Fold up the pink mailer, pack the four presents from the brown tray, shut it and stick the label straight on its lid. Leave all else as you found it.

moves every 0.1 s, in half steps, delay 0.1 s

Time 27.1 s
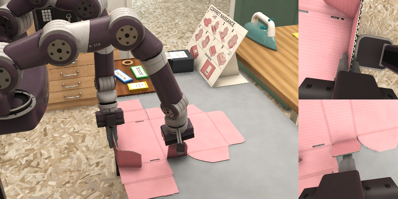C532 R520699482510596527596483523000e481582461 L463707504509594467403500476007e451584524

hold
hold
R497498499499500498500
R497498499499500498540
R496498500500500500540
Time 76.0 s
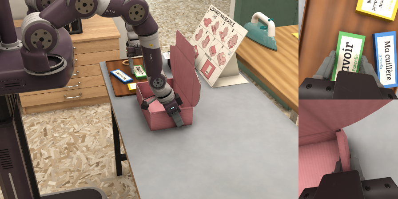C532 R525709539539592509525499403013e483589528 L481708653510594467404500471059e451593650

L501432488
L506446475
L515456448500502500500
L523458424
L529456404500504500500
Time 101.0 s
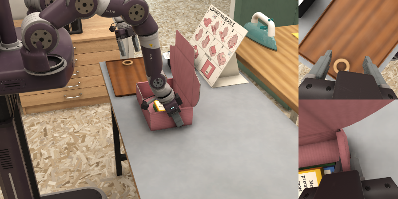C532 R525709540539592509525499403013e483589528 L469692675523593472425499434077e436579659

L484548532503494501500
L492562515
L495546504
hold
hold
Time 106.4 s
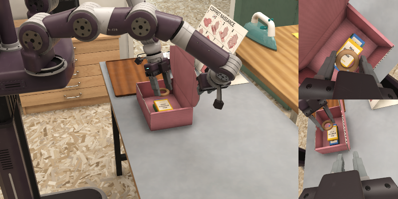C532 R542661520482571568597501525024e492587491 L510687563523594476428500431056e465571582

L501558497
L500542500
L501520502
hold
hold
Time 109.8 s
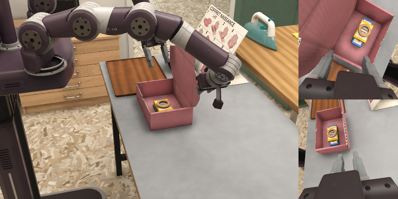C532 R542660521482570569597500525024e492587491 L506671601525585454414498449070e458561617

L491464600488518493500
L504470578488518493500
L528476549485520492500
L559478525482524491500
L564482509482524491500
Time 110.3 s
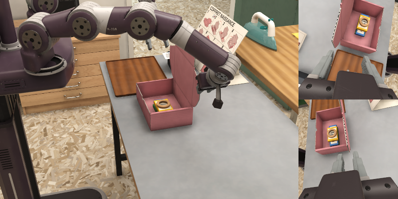C532 R542660521482570569597500525024e492587491 L506662623521577439406499466070e454567634

L538490501
L510496497496504497500
hold
hold
hold
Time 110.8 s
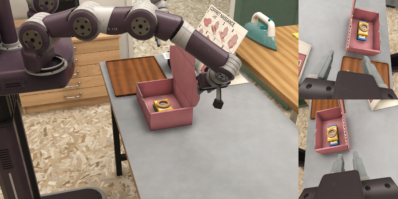C532 R542660521482570569597500525024e492586491 L515660625516571431403500477070e458578636

hold
L502500499
hold
hold
L497498499
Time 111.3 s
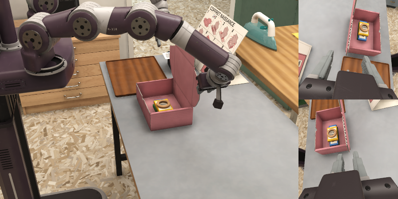C532 R542661521482570569597500525024e492587491 L516660624517571431403500476070e458578636

hold
R496500502500500500510 L499500498499500498464
R495514518500498500500 L505516487
R494532538500496500500 L510536471500502500500
R491544546 L514546460
R488542544 L512542461
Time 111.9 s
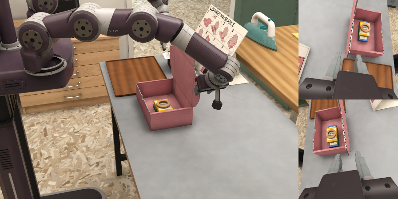C532 R541665526481570568596500527034e493589494 L517665620516571431403500477034e460581634

R488526526 L505526473
L497508490
R496498500 L496498497
hold
R498498501
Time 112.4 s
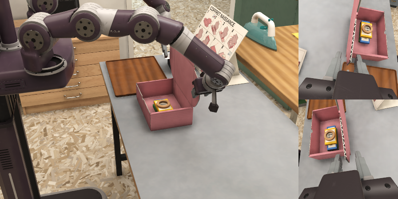C532 R540670531481570569596500526034e493591497 L519670616516571431403500477034e462585632

hold
hold
R499496498
hold
hold
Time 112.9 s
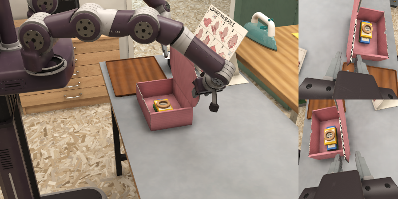C532 R540670531481570568596500526034e493591497 L519670616516571431403500477034e462585632

hold
R498498501500500500466 L497498499500500500466
hold
hold
hold
hold
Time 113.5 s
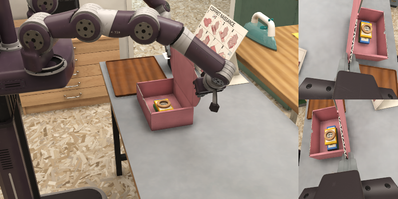C532 R540670531481570568596501526002e493592497 L519670616516571431403500477006e462585632

hold
R494500501499506498500 L495498498499494498500
R485500501501522497500 L490498494499476498500
R477500502503538496500 L484498490500462496500
R473502504503544496500 L479500488500456496500
R473502504501544497500 L478500486501456497500
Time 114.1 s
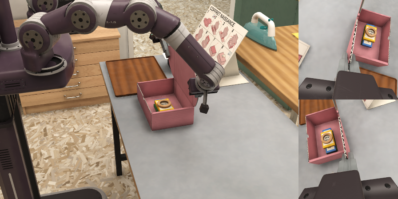C532 R538670530496570572600498507002e491583495 L517670615531570436409503459006e460578632

R474502506501542497500 L480502485499456498500
R474502506501542497500 L481502485499458498500
R473504509502542499500 L483502484498456496500
R474504510504542498500 L485502483500456496500
R475504512504542498500 L486502480498456496500
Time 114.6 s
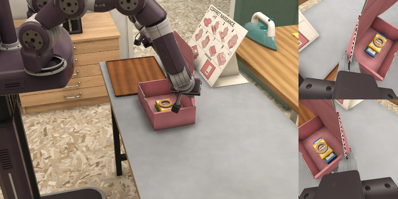C532 R533670532528568568594495467002e484571496 L513671612556568453433505426006e456568628

R477504513504542498500 L488502479498456496500
R478504515504540500500 L490502478497458495500
R479504517506542499500 L490504480497458495500
R480504519506542499500 L492504479497456495500
R483504519506542499500 L495502480497456495500
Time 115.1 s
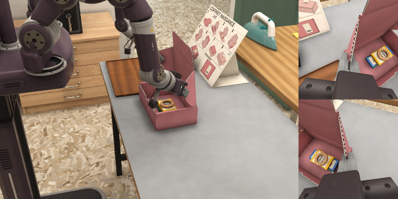C532 R528671534555564554573494432002e478567502 L510672607573564477466505406006e456566618

R485504520506542499500 L498502479497456495500
R486504522506540499500 L500502478497456495500
R487504524508540498500 L500502478496454495500
R489504523508540498500 L501504479497456493500
R489506523510538493500 L499506480497458488500
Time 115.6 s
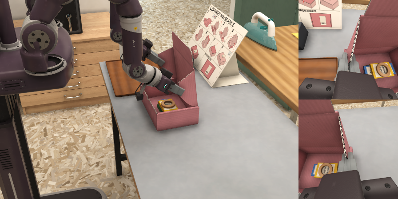C532 R526672539574560531541497409002e473568517 L510672602579561506507502400006e459568600

R490512520511534486500 L500510482498464481500
R494518514511520477500e493526532 L501518488502476472500e531566440
R499526507511508468500e515586531 L502524495508488465500e537594458
R504532505512502461500 L504532498511496459500
R506534504510500457500 L509536500510500457500
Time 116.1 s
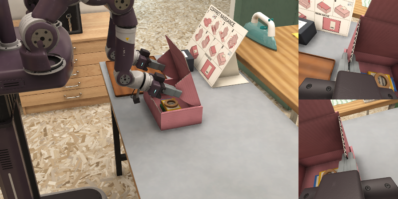C532 R525677542589541519521502402002e472581531 L510677599587541526529498404006e464581583

R509534505510500457500 L508536503511500455500
R506528504509500464500 L505530502509500463500
R501514502506500479500 L500518500506502479500
L497506499
hold
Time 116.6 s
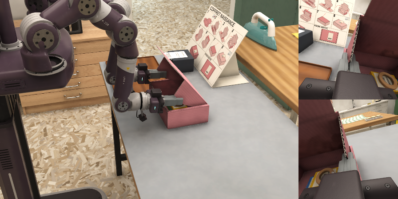C532 R527684542597512522521503402002e473608532 L513683600596512527528497404006e465608581

hold
R498496501500500500540
R498496501500500500540
R498498501500500500540
R498498501500500500524
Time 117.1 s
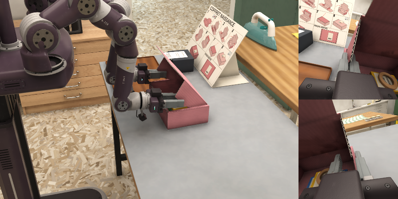C532 R526683542597512521521503402042e473607532 L513683600596512527527497404006e465608582

hold
hold
hold
hold
R486496494
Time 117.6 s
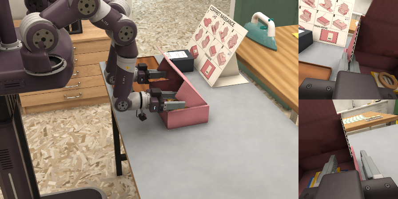C532 R526683543597512521521503402058e473607532 L513683600596512527527497404006e465608582

R457492481500498500500
R443486470496496502500
R457478467492490502500
R482470467486480503500
R500456458478468506500
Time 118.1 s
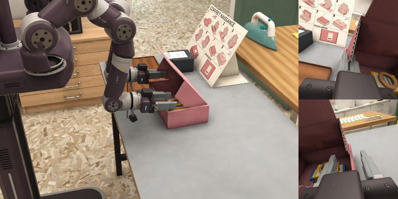C532 R517680537595515526526499404058e472605528 L513683600596512527527497404006e465608582

R509444454473460509500
R511436459469456510500
R510434471469454510500
R510432484469454510500
R511432499468454511500
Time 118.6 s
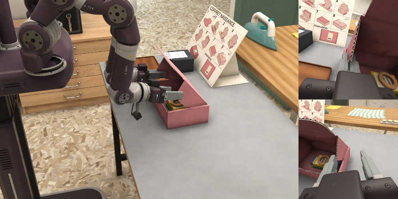C532 R520665527579532552559481421058e476580499 L513683599596512527527497404006e465609582

R511432514467454509500
R511430523467454509500
R512428530468456511500
R513430536468456511500
R509436547468456511500
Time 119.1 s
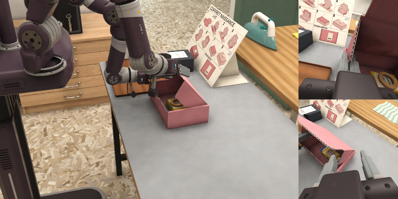C532 R523649531554553565584472454058e468553497 L513683599596512527527497404006e465609582

R503450561469456510500
R494468583469458509500
R484484604470458508500
R477498618473462509500
R475506619476464510500
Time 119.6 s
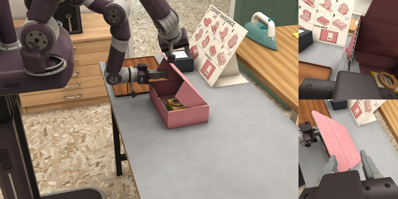C532 R522639553519577560597474502058e465542510 L513683599596512527527497404006e465609582

R475508610479468508500
R476514594483474506500
R482524569490484503500
R487526542496492500500
R493514517
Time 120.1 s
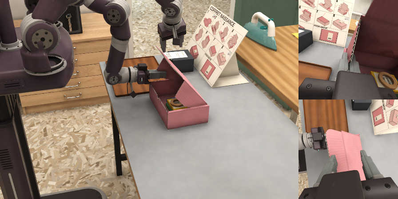C532 R517644577502587549594483528058e468547527 L513683599596512527527497404006e465608581

hold
R497498499
hold
hold
R497512499501500502500
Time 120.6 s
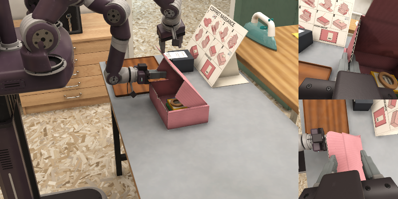C532 R517645578502587549594482528058e468548529 L513683599596512527527497404006e465608582

R497528499
R491534495
R484532494
R481536494
R484544494
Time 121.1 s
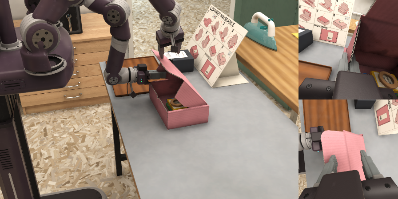C532 R515652577501587550594483528058e470551529 L512684599596512527527497404006e465609581

R492550497
R502550499
R510544502
R515538504
R522532505
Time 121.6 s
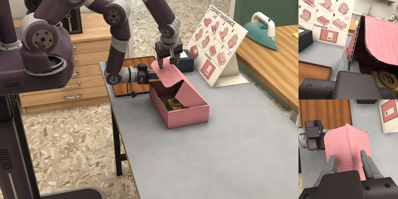C532 R515663577500587550595483528058e474557531 L513684600596512527527497404006e465609582

R526528507
R521518506
hold
hold
hold
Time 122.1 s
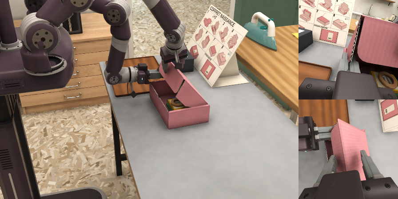C532 R519668578500587550595484528058e478564532 L513684600596512527527497404006e465608582

R497504499500502496482
R496506497501500493500
R498504496501500493500
hold
hold
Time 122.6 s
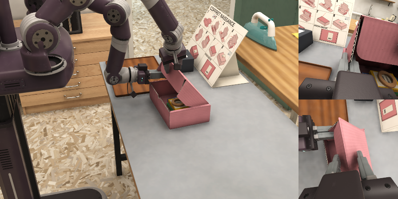C532 R519668578503586550594480528042e477563532 L513684600596512527527497404006e465608581

hold
hold
L496498500500500500520
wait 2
L500498500
L475496494
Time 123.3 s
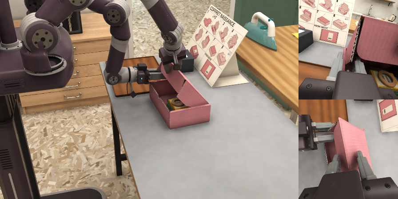C532 R519668578504586550594480528042e477563532 L512683600596512527527497404026e465609581

L429492486
L413490486502500499500
L437490497506500499500
L460492519515502504500
L471490545528506507500
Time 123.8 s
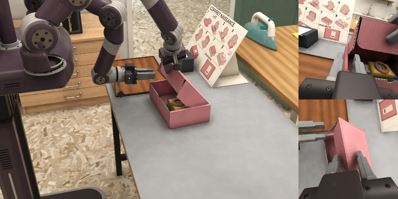C532 R519668578504586550594480528042e477563532 L499682598596512527527499404026e462610576

R494508501503500492500 L476490565538508510500
R481522498507500479500e495504498 L478488579548510512500e499498631
R472534493509500469500 L484490586551512513500
R471538490510500466500 L495494587552512515500
R472540489510500466500 L507498583553512514500
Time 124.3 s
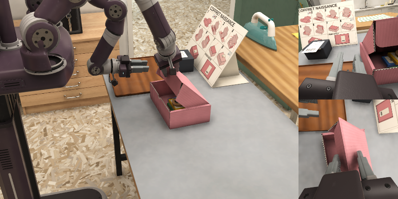C532 R516672578515582555590466526042e475564532 L493680614596513524518535408026e463609602

R475542490510500466500 L514500580553512514500
R478542491509500464500 L519502580553512514500
R480542492511500463500 L520502579553512517500
R486532494508500471500 L521502576553512517500e451476564
R493516495 L521502576552512515500
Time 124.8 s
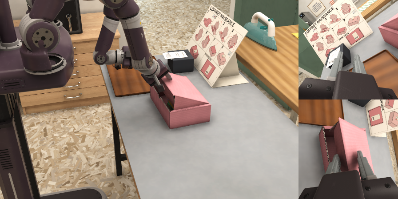C532 R511682576540568562574437521042e467578530 L497680636597515520502575434026e455605632

L520502577552512515500
R498500496 L520502577552512515500
L522502578553512517500
L521502576553510517500
L515500559539508512500
